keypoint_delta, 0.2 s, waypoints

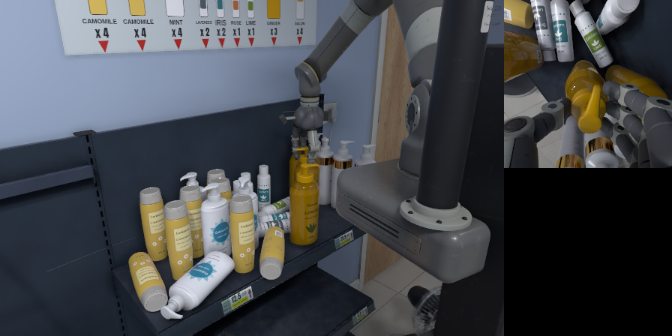R 182 375 1177, 0 100 5, -16 -5 99, 45, tips 0 -34 176, 30 29 178, 0 34 179, -30 28 179. Base. Camera 601, -1 33 94, 100 3 0

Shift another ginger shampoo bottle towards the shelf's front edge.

R501501499497500514501501485t500510497i500498499m500494498r500497498 B500500500
